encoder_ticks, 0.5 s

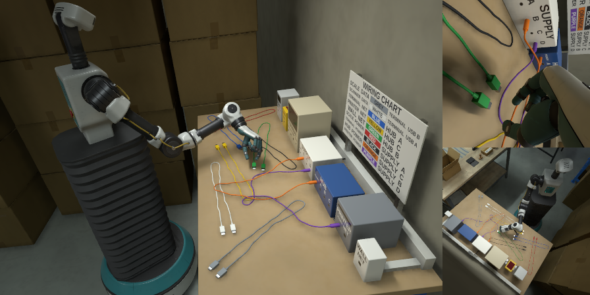R joints 31 10 71 -42 -92 26, 487 -452 903, -45 -40 -80, 66 -75 0, 14, tips 15 26 124, 15 68 125, 6 43 74, -10 40 66, -21 39 60. Torso joints 370. Base. Camera -168 -1332 1658, 42 73 -53, 83 -55 -10
2404,2163,2852,1575,999,2345,14,15,26,124,15,68,125,6,43,74,-10,40,66,-21,39,60,370,0,0,2048

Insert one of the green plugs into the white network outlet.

2407,2116,2809,1481,1085,2256,15,15,26,124,15,68,125,7,43,74,-10,40,66,-21,39,60,370,0,0,2048
